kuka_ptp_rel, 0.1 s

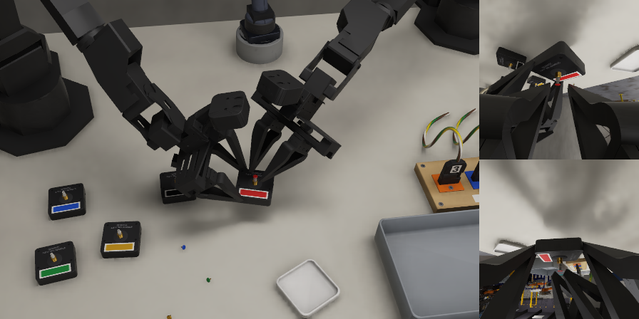R joints 32 8 122 60 25 -83, 393 -171 67, 27 61 -75, -91 42 2, 55. L joints 59 47 53 14 34 -18, 404 -145 96, 26 -69 -68, 93 37 -2, 22. Camera 890 -331 691, -64 21 -74, 31 95 0

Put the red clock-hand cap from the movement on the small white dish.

R: GRIP(50.7)
L: PTP_REL {A1 0.00, A2 0.30, A3 -0.34, A4 0.03, A5 0.00, A6 -0.01}
